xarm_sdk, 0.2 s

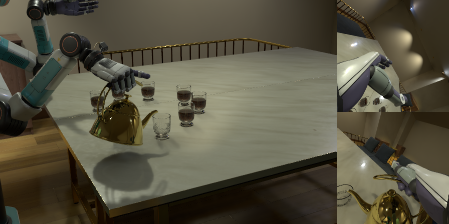R 466 -680 179, 37 -11 -92, 42 -87 27, 0, tips 54 100 78, 21 31 63, 5 27 57, -11 24 49, -26 28 52. L 525 4 419, 57 -81 17, -82 -55 12, 93, tips 15 10 122, 21 -103 119, 4 -105 123, -13 -106 119, -28 -101 98. Camera 84 -1775 521, 39 86 -32, 91 -42 -3
right.set_servo_cartesian([466.0, -679.9, 179.4, 163.7, -15.8, 30.6])
right.set_gripper_position(0)
right.move_thumb(54.0, 100.1, 77.8)
right.move_index(21.2, 30.8, 62.6)
right.move_middle(5.3, 27.3, 57.3)
right.move_ring(-11.0, 24.5, 49.0)
right.move_little(-26.1, 27.7, 52.3)
left.set_servo_cartesian([524.6, 3.5, 419.2, 34.7, -77.9, 89.7])
left.set_gripper_position(850)
left.move_thumb(15.0, 9.7, 122.0)
left.move_index(21.3, -103.4, 119.1)
left.move_middle(4.0, -104.9, 122.9)
left.move_ring(-12.6, -105.6, 119.4)
left.move_little(-28.4, -101.5, 98.4)

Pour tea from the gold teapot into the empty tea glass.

right.set_servo_cartesian([465.2, -679.1, 182.4, 164.0, -15.5, 30.5])
right.move_thumb(54.1, 100.2, 77.7)
right.move_index(21.6, 32.6, 58.6)
right.move_middle(5.2, 30.2, 55.1)
right.move_ring(-11.8, 27.1, 46.9)
right.move_little(-26.6, 28.5, 50.4)
left.set_servo_cartesian([523.9, 4.6, 419.6, 34.6, -77.9, 89.8])
